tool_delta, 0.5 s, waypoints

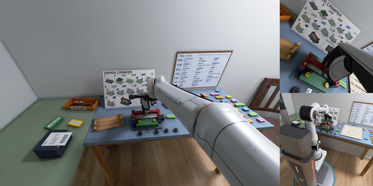R 41 476 524, 0 100 2, -9 -2 100, 12, tips 22 49 176, 34 82 178, 9 82 178, -14 61 79, -32 59 72. Base. Camera 578, 0 54 84, 100 0 0

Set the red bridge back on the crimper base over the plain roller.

R499499497500500500501t500499500i500501500m500501500r499500500l501500500 B500500500
